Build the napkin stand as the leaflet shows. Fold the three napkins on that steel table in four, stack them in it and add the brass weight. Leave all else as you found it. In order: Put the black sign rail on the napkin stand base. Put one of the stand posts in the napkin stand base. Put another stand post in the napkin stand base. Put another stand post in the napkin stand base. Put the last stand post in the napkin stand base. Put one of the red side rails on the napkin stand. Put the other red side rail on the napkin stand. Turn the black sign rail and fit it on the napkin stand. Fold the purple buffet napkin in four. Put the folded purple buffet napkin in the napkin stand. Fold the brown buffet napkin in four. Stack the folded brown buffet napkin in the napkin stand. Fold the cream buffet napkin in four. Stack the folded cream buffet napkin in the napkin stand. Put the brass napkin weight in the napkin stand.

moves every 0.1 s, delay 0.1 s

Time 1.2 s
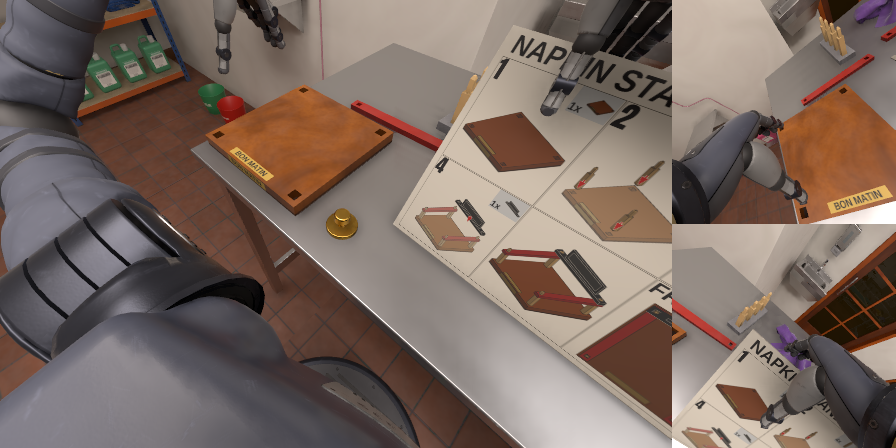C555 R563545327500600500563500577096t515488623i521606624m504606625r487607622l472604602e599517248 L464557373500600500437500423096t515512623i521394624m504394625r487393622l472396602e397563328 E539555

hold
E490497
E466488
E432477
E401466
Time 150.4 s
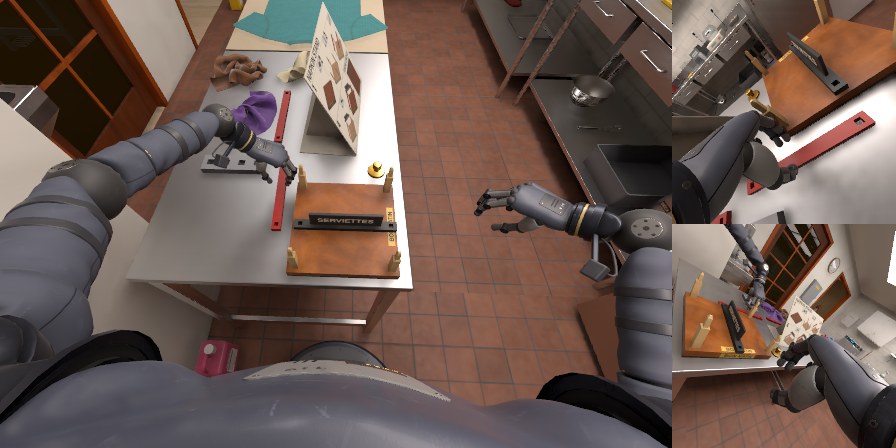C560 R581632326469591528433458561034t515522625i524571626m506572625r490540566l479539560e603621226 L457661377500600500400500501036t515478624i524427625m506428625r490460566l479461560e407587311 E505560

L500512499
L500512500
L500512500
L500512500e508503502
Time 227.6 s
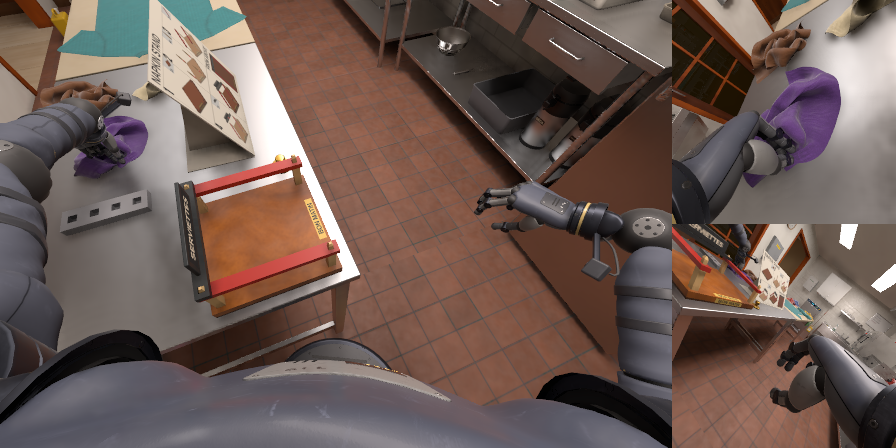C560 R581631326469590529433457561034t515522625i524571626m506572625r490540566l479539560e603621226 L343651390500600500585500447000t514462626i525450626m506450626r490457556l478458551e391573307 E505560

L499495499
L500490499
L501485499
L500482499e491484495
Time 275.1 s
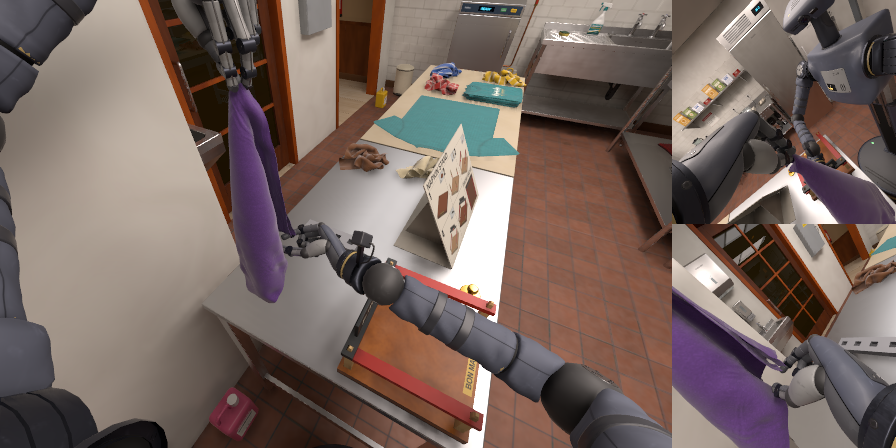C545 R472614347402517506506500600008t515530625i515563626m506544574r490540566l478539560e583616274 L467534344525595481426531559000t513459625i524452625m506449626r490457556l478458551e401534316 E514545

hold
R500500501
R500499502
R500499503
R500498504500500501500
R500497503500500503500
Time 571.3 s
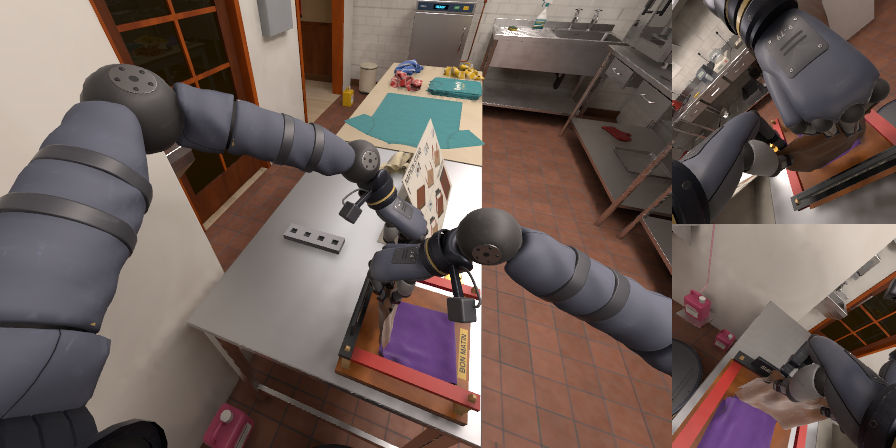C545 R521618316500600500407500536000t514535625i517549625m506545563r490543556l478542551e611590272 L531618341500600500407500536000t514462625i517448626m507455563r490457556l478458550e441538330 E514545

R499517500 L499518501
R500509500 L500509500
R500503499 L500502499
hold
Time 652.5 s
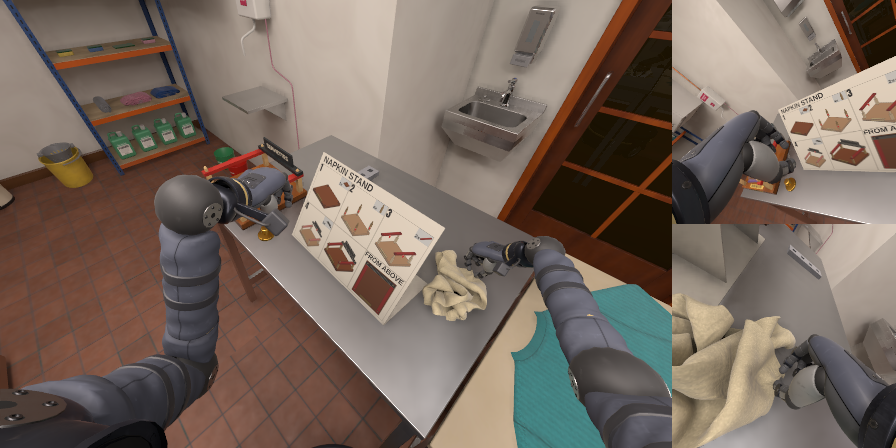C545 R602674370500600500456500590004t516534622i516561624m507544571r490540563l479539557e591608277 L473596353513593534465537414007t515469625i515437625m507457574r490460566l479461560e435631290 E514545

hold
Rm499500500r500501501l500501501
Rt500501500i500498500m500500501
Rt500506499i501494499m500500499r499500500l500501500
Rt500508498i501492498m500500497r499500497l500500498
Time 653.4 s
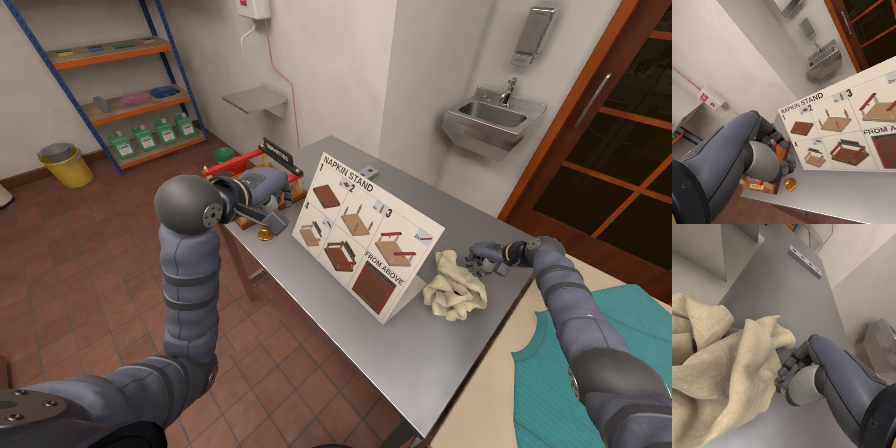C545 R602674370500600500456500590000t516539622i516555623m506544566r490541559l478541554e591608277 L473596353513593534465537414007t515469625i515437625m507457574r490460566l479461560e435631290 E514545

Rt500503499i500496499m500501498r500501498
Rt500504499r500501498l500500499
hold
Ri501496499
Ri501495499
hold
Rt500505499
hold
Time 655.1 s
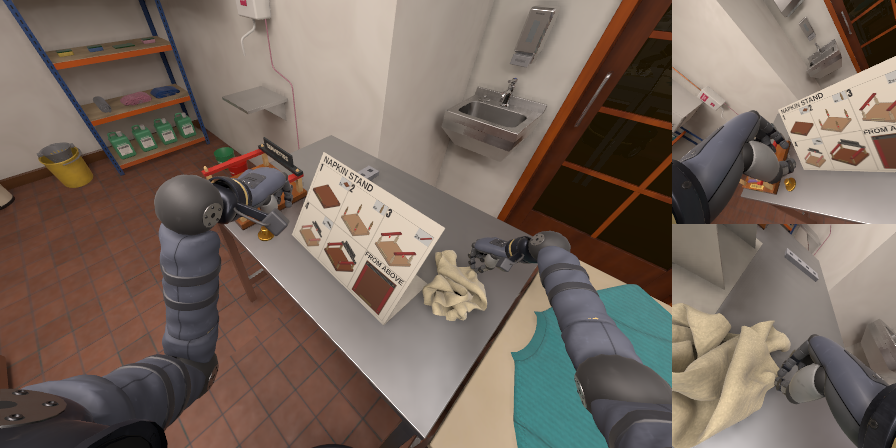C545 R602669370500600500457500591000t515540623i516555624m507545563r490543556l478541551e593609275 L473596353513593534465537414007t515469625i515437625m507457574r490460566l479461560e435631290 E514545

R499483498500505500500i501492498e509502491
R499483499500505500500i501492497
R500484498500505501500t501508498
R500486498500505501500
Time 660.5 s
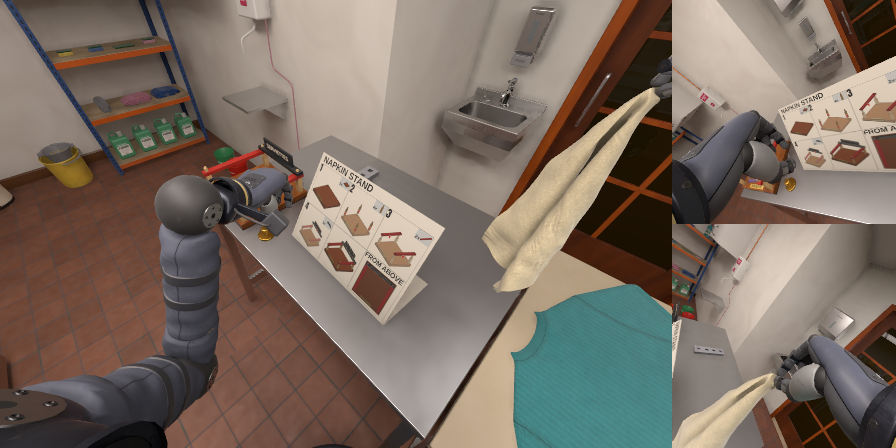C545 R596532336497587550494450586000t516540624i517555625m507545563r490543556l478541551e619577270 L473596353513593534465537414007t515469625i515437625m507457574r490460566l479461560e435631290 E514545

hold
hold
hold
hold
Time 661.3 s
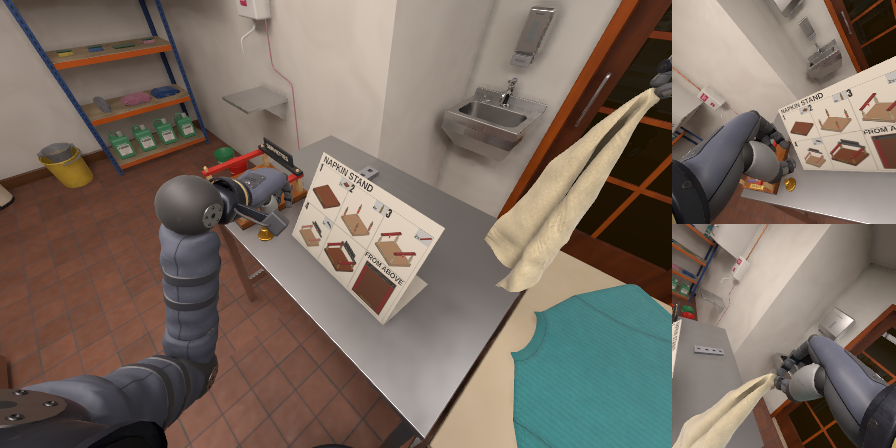C545 R596533336497587550494450586000t516540624i517555625m507545563r490543556l478541551e619577270 L473596353513593534465537414007t515469625i515437625m507457574r490460566l479461560e435631290 E514545

hold
hold
hold
hold
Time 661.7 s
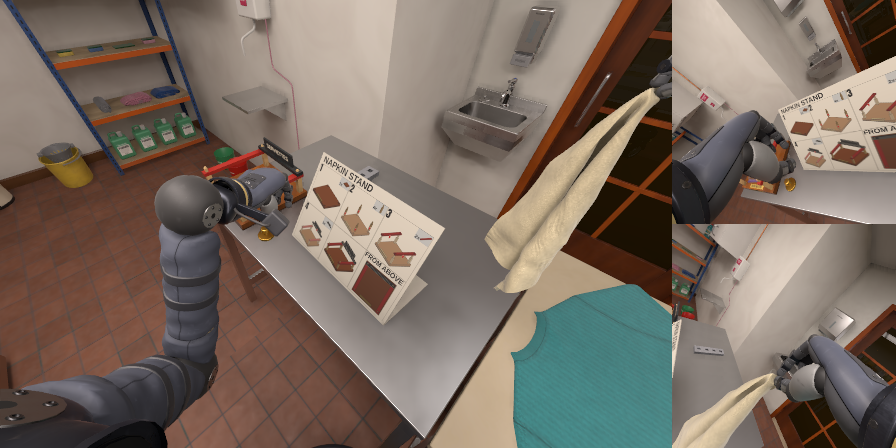C545 R596533336497587550494450586000t516540624i517555625m507545563r490543556l478541551e619577270 L473596353513593534465537414007t515469625i515437625m507457574r490460566l479461560e435631290 E514545

hold
hold
hold
hold
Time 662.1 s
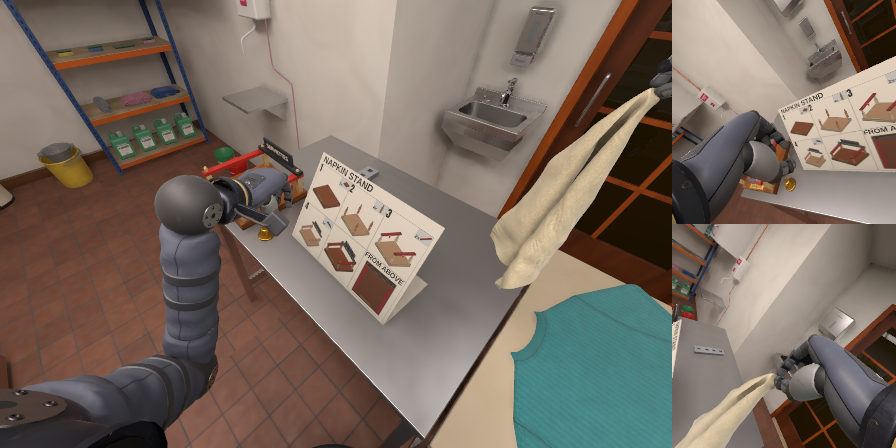C545 R596533336497587550494450586000t516540624i517555625m507545563r490543556l478541551e619577270 L473596353513593534465537414007t515469625i515437625m507457574r490460566l479461560e435631290 E514545

hold
hold
hold
hold
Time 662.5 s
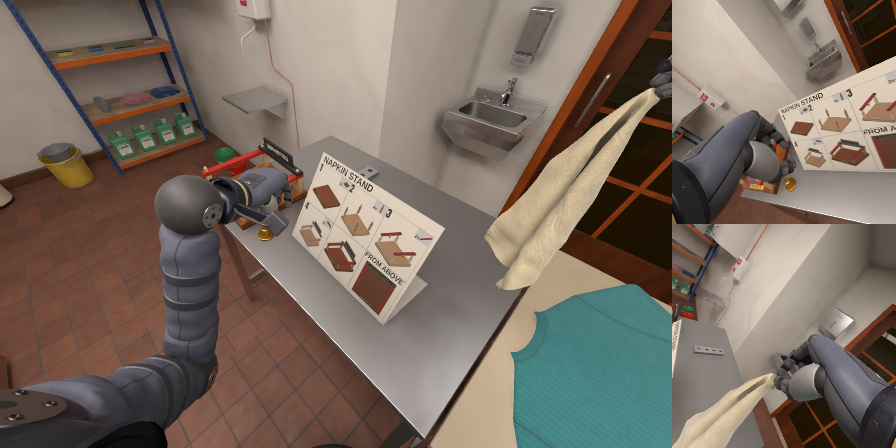C545 R596533336497587550494450586000t516540624i517555625m507545563r490543556l478541551e619577270 L473596353513593534465537414007t515469625i515437625m507457574r490460566l479461560e435631290 E514545

hold
hold
hold
hold
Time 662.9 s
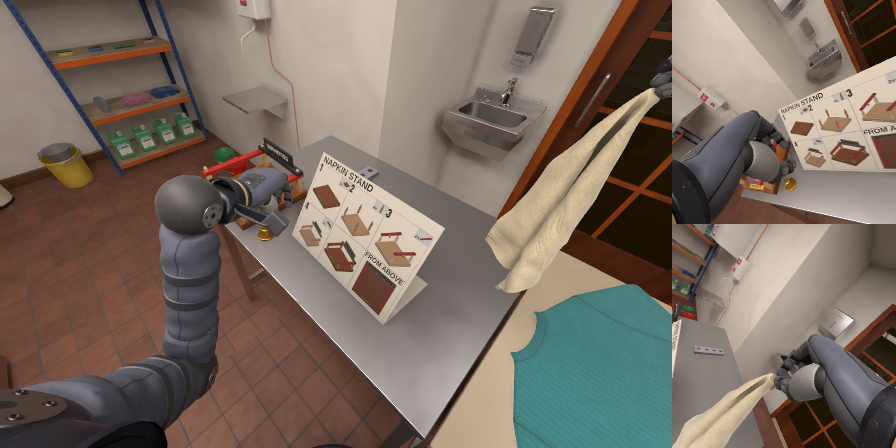C545 R596533336497587550494450586000t516540624i517555625m507545563r490543556l478541551e619577270 L473596353513593534465537414007t515469625i515437625m507457574r490460566l479461560e435631290 E514545

hold
hold
hold
hold
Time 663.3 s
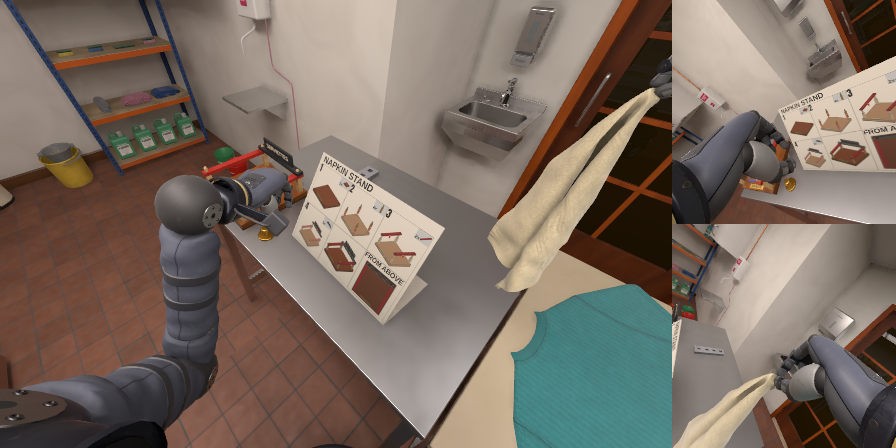C545 R596533336497587550494450586000t516540624i517555625m507545563r490543556l478541551e619577270 L473596353513593534465537414007t515469625i515437625m507457574r490460566l479461560e435631290 E514545

hold
hold
hold
B498500501
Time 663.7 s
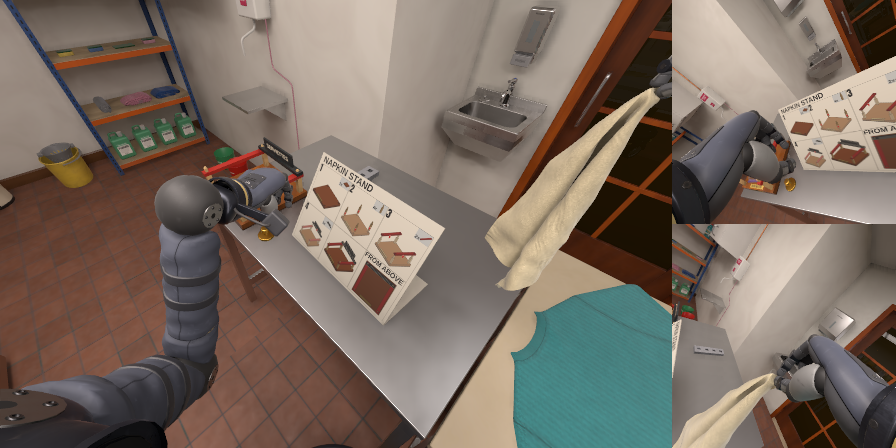C545 R596533336497587550494450586000t516540624i517555625m507545563r490543556l478541551e619577270 L473596353513593534465537414007t515469625i515437625m507457574r490460566l479461560e435631290 E514545

B490500507
B477500516
B463499525
R496496493 B452499532
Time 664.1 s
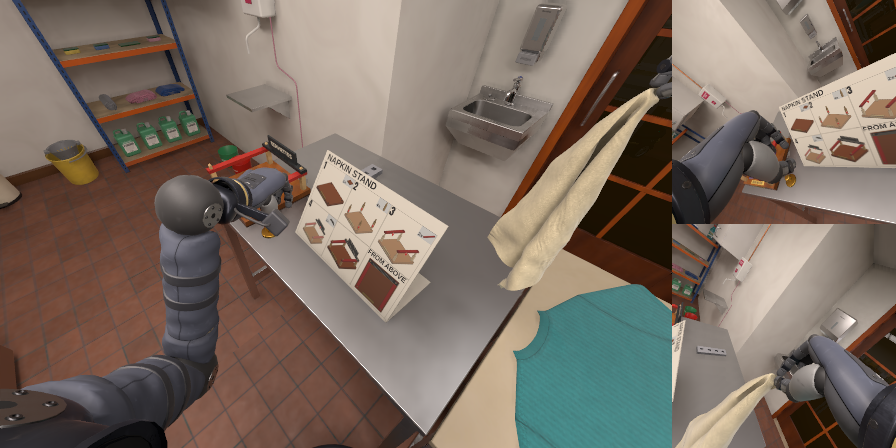C545 R596533336496587549494451587000t516540624i517555625m507545563r490543556l478541551e618577268 L473596352513593534465536413007t515469625i515437625m507457574r490460566l479461560e434631288 E514545

L496497494 B444498537
B439498540
B438498541
B441498539
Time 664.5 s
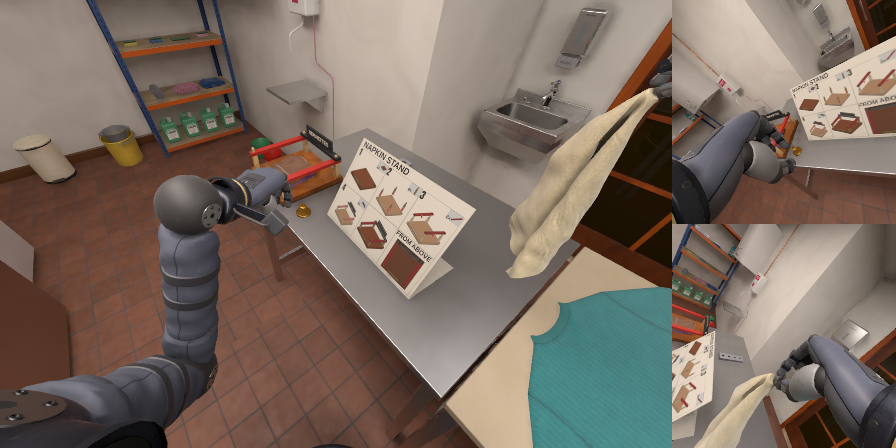C545 R596532336497587550494450586000t516540624i517555625m507545563r490543556l478541551e619577270 L473596353513593534465537414007t515469625i515437625m507457574r490460566l479461560e435631290 E514545

B446498536
B454498530
L501501502 B465499522
B479499513
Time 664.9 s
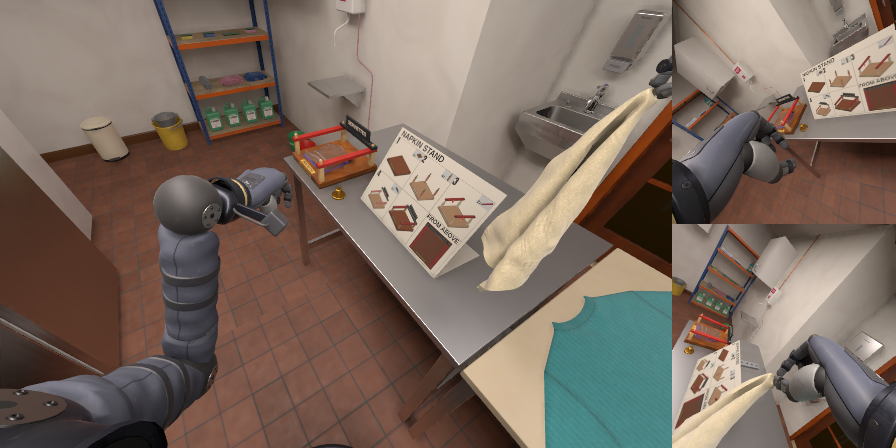C545 R596532336497587550494450586000t516540624i517555625m507545563r490543556l478541551e619577271 L473595353513593535465537414007t515469625i515437625m507457574r490460566l479461560e436631291 E514545

R504502504 L503502504 B492500505
B499500507
B501500517
R498500502 B501500531
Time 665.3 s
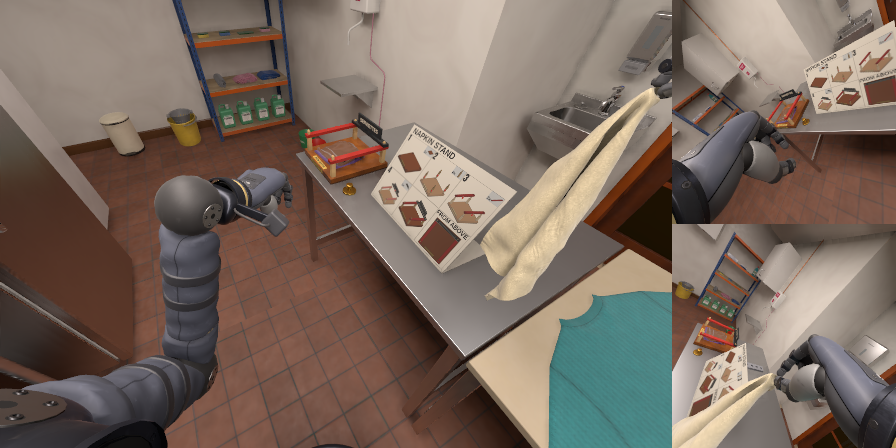C545 R596532336497587550494450586000t516540624i517555625m507545563r490543556l478541551e619577270 L473596353513593534465537414007t515469625i515437625m507457574r490460566l479461560e435631290 E514545

B500500543
B499500553
R498500500 L498500500 B500500561
L499500500 B500500567
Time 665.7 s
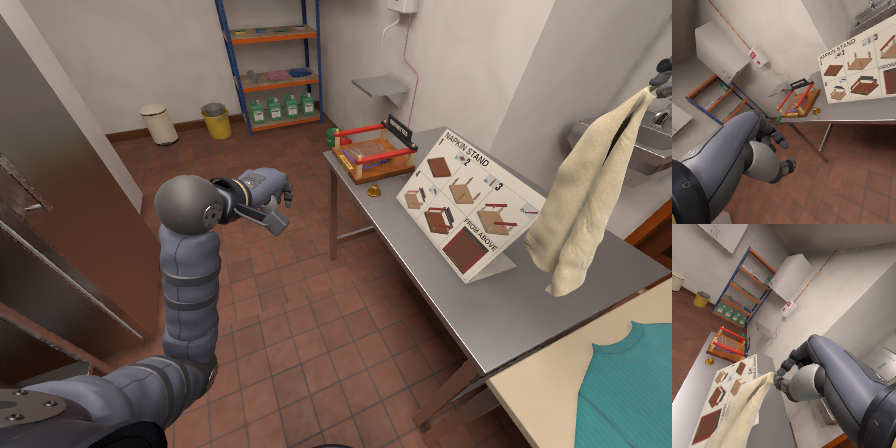C545 R596532336497587550494450586000t516540624i517555625m507545563r490543556l478541551e619577270 L473596353513593534465537414007t515469625i515437625m507457574r490460566l479461560e435631290 E514545

B500500572
B500500576
R498499499 B500500578
R498499500 B500500577
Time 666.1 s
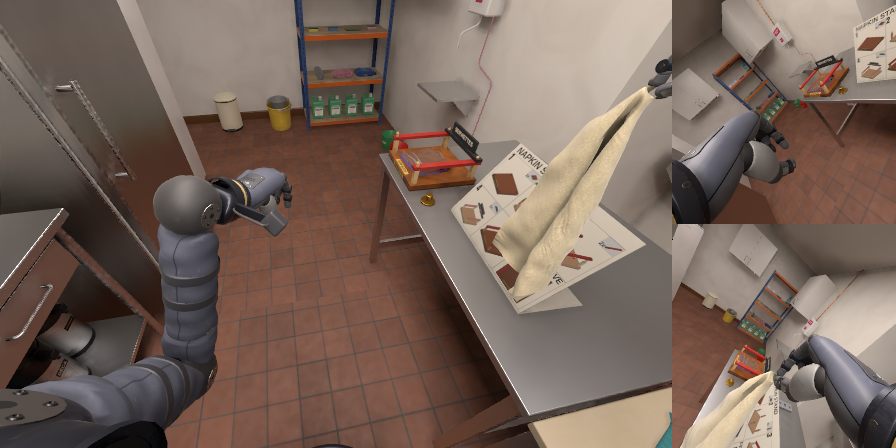C545 R596533336497587550494450586000t516540624i517555625m507545563r490543556l478541551e618577270 L472596352513593534465537414007t515469625i515437625m507457574r490460566l479461560e435631290 E514545

B500500575
B500500571
B500500565
B500500557
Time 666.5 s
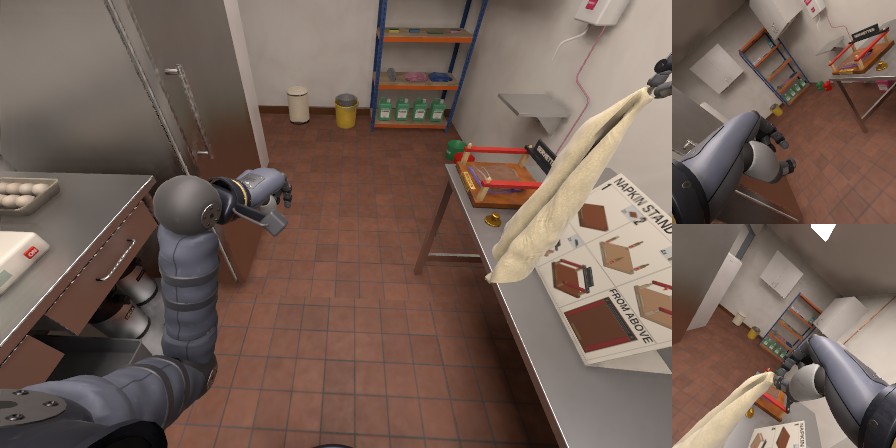C545 R595533337497587550494450586000t516540624i517555625m507545563r490543556l478541551e617577273 L472596352513593534465537414007t515469625i515437625m507457574r490460566l479461560e433631288 E514545

R500499498 B500500548
B500500538
R502500498 B500500527
L502500500 B500500515
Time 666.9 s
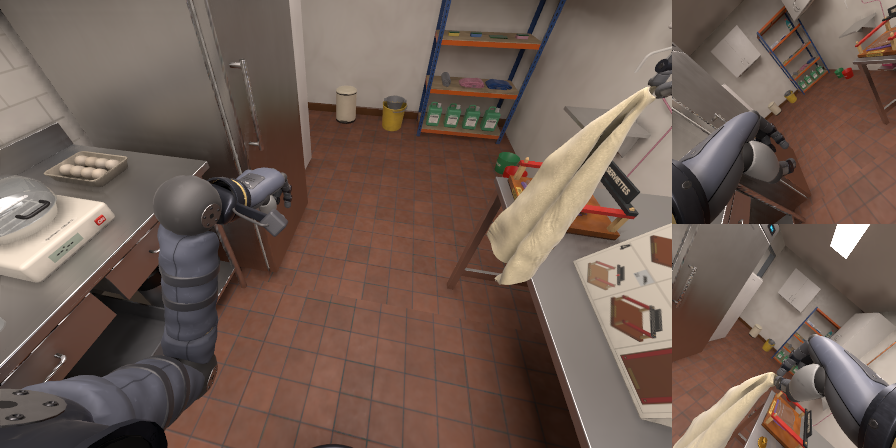C545 R595532336497587550494450587000t516540624i517555625m507545563r490543556l478541551e619577270 L473596352513593534465537414007t515469625i515437625m507457574r490460566l479461560e435631290 E514545

R502500499 L503500500 B501500504
B504500499
B508500499
L500500501 B512500500
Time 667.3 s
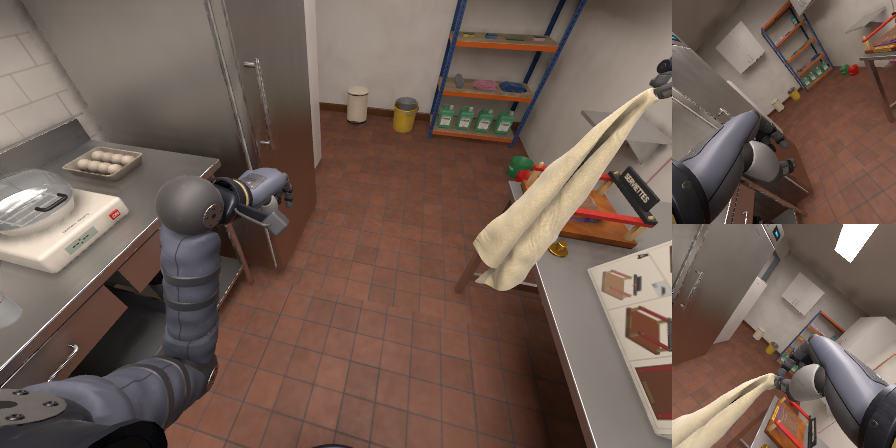C545 R596532336497587550494450586000t516540624i517555625m507545563r490543556l478541551e619577270 L473596353513593534465537414007t515469625i515437625m507457574r490460566l479461560e435631290 E514545

B516500500
B521500500
B525500500
B529500500
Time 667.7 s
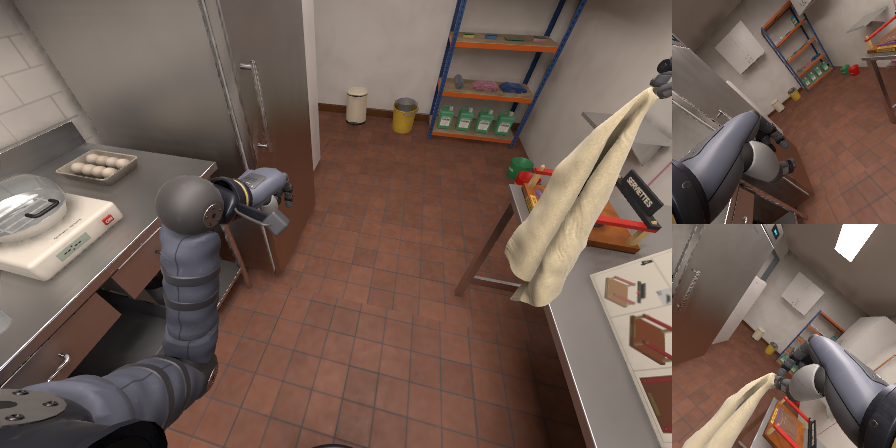C545 R596532336497587550494450586000t516540624i517555625m507545563r490543556l478541551e619577270 L473596353513593534465537414007t515469625i515437625m507457574r490460566l479461560e435631290 E514545

B532500500
B536500500
B540500500
B545500500
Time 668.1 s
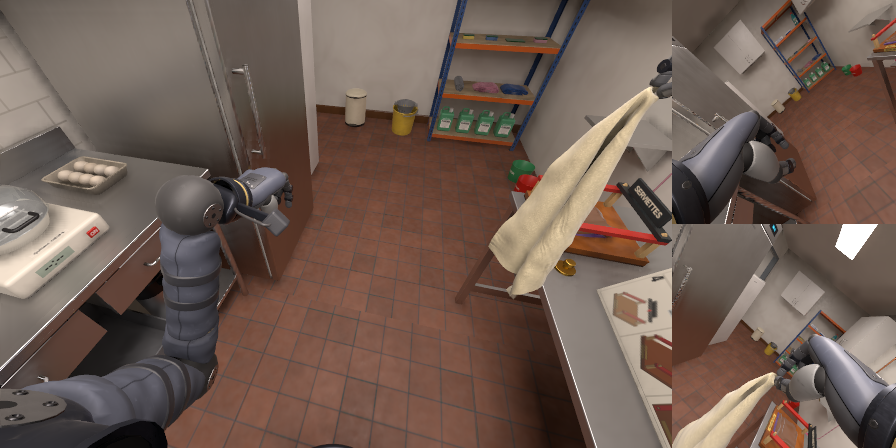C545 R596532336497587550494450586000t516540624i517555625m507545563r490543556l478541551e619577270 L473596353513593534465537414007t515469625i515437625m507457574r490460566l479461560e435631290 E514545

B548500500
B551500501
B554500501
B557500500
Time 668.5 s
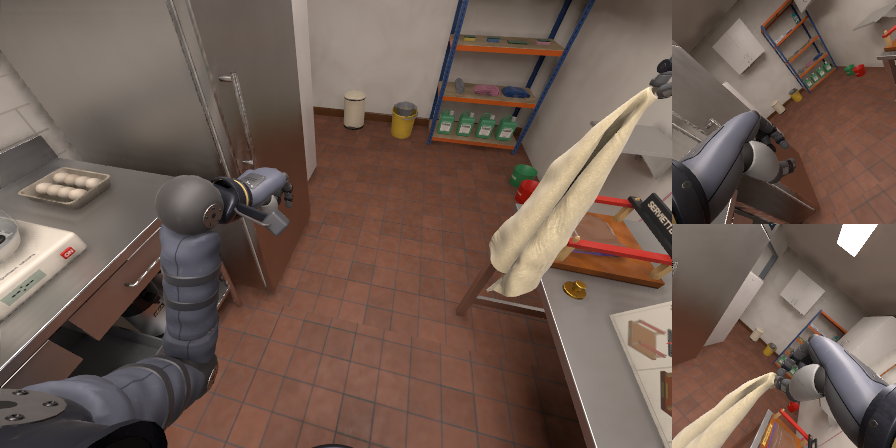C545 R596533336497587550494450586000t516540624i517555625m507545563r490543556l478541551e619577270 L473596353513593534465537414007t515469625i515437625m507457574r490460566l479461560e435631290 E514545

R500500500 B559500500
B562500500
B565500500
B567500500
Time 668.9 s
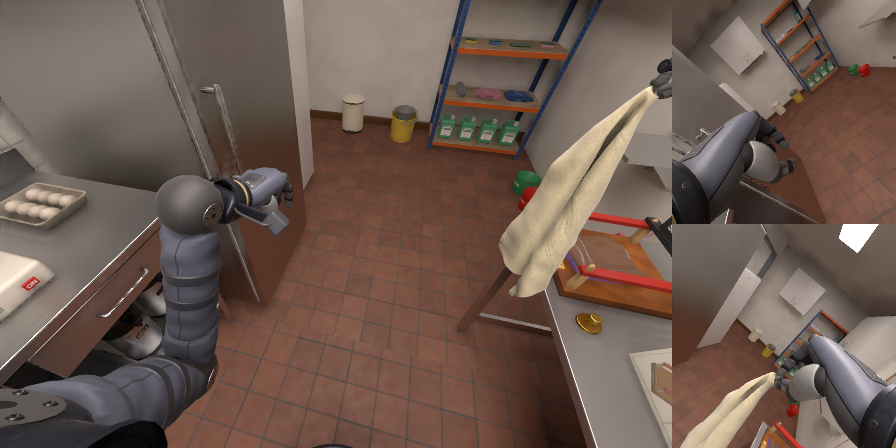C545 R596532336497587550494450586000t516540624i517555625m507545563r490543556l478541551e619577270 L473596353513593534465537414007t515469625i515437625m507457574r490460566l479461560e435631290 E514545

B568500500
B570500500
B572500500
B573500500
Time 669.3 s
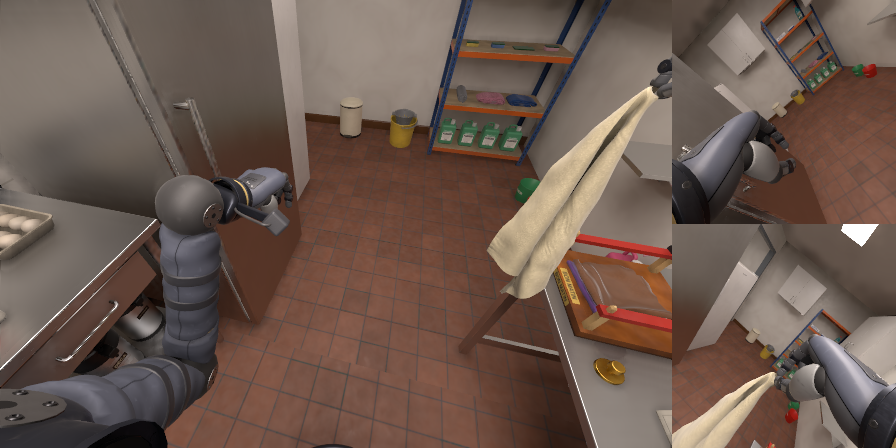C545 R596533336497587550494450586000t516540624i517555625m507545563r490543556l478541551e619577270 L473596353513593534465537414007t515469625i515437625m507457574r490460566l479461560e435631290 E514545

B574500500
B575500500
B575500500
B575500500
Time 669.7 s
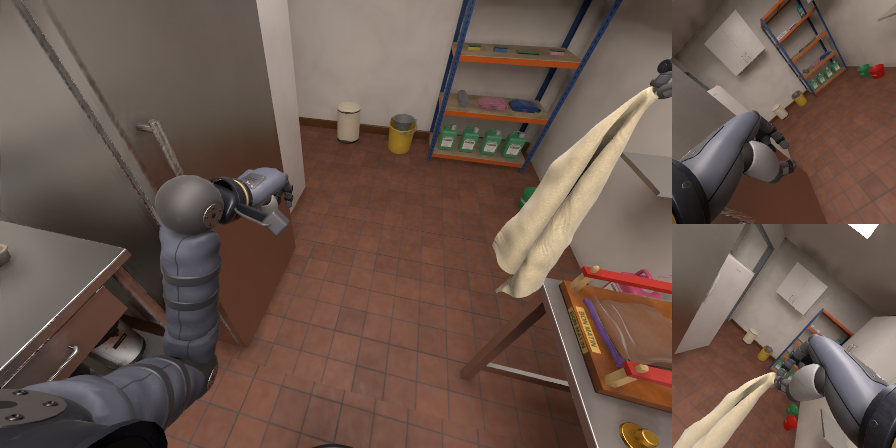C545 R596533336497587550494450586000t516540624i517555625m507545563r490543556l478541551e619577269 L473596353513593534465537414007t515469625i515437625m507457574r490460566l479461560e435631290 E514545

B576500500
B576500500
B575500500
B574500500
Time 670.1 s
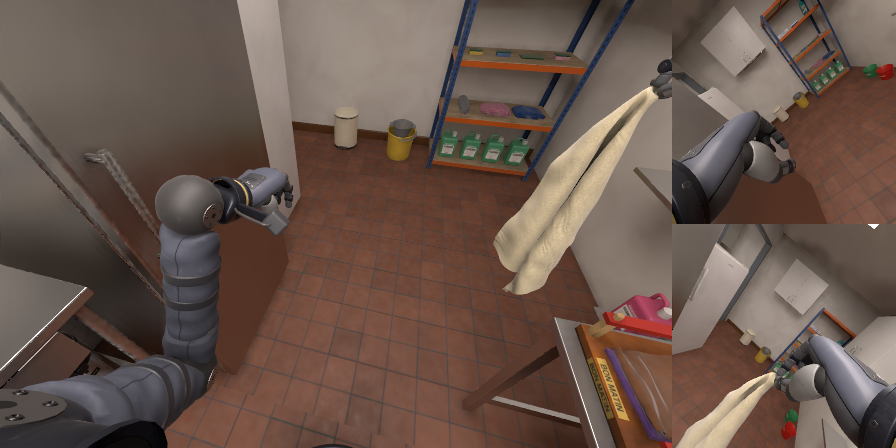C545 R596532336497587550494450586000t516540624i517555625m507545563r490543556l478541551e619577270 L473596353513593534465537414007t515469625i515437625m507457574r490460566l479461560e435631290 E514545

B573500500
B572500500
B570500500
B569500500
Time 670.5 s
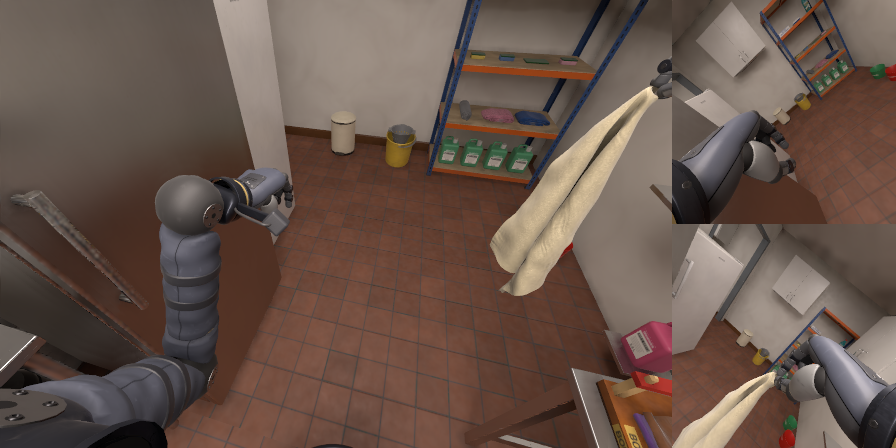C545 R596533336497587550494450586000t516540624i517555625m507545563r490543556l478541551e619577269 L473596353513593534465537414007t515469625i515437625m507457574r490460566l479461560e435631290 E514545

B567500500
B565500500
B562500500
B560500500
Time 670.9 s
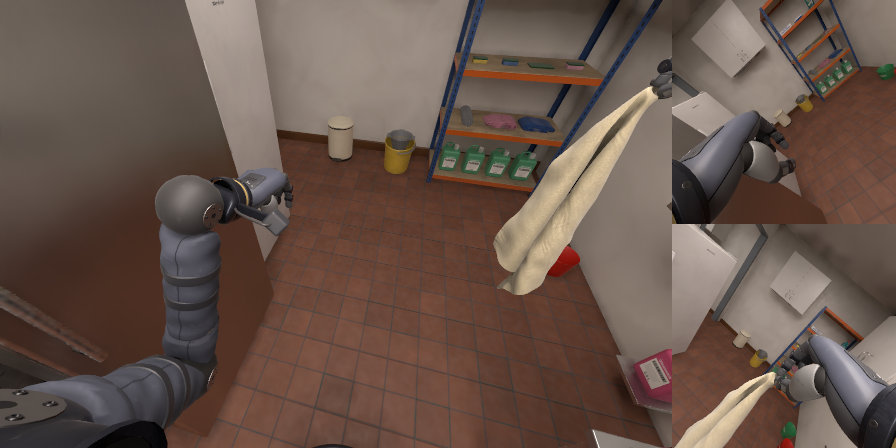C545 R596533336497587550494450586000t516540624i517555625m507545563r490543556l478541551e619577269 L473596352513593534465537414007t515469625i515437625m507457574r490460566l479461560e435631290 E514545

B557500500
B554500500
B551500500
B548500500
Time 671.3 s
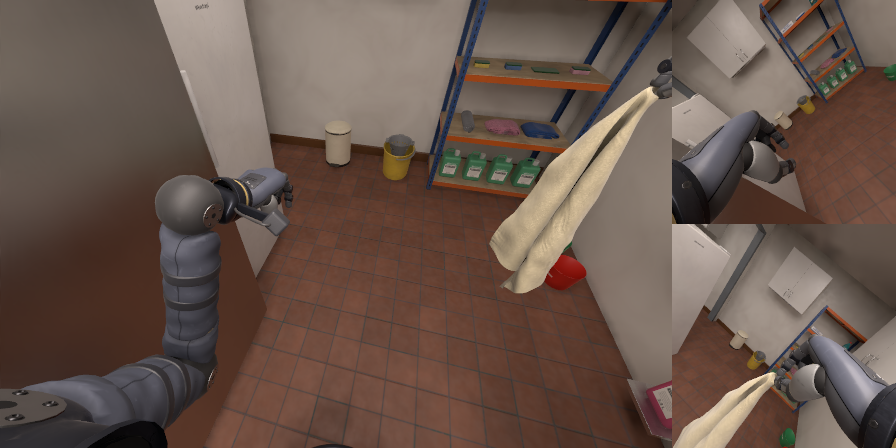C545 R596533336497587550494450586000t516540624i517555625m507545563r490543556l478541551e619577269 L473596352513593534465537414007t515469625i515437625m507457574r490460566l479461560e435631290 E514545

B544500500
B540500500
B537500500
B533500500
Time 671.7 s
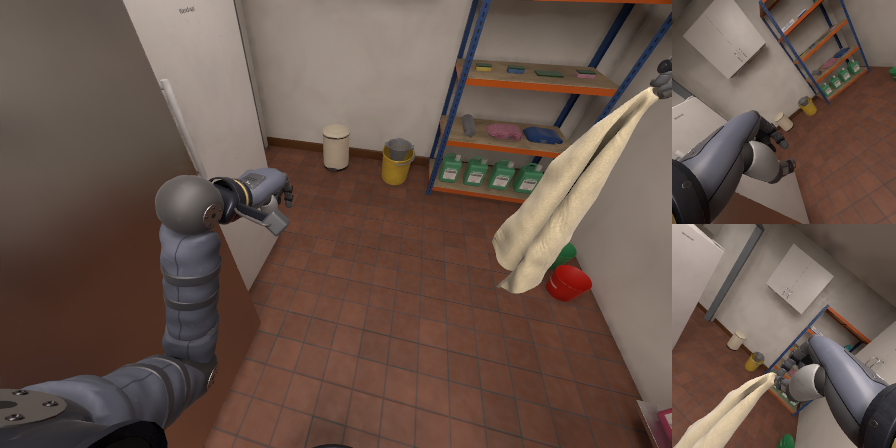C545 R596533336497587550494450587000t516540624i517555625m507545563r490543556l478541551e618577269 L473596352513593534465536414007t515469625i515437625m507457574r490460566l479461560e435631289 E514545

B529500500
B525500501
B521500501
B517500500
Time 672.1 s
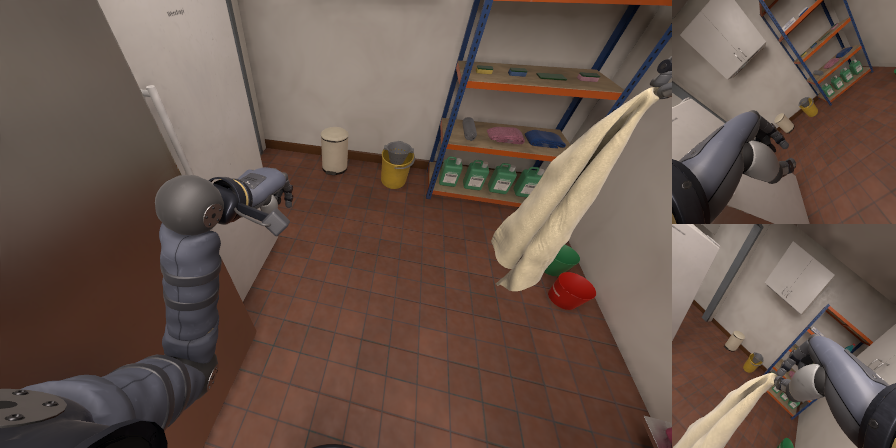C545 R596533336497587550494450587000t516540624i517555625m507545563r490543556l478541551e619577270 L473596352513593534465536414007t515469625i515437625m507457574r490460566l479461560e435631291 E514545

B513500500
B508500500
B504500500
hold
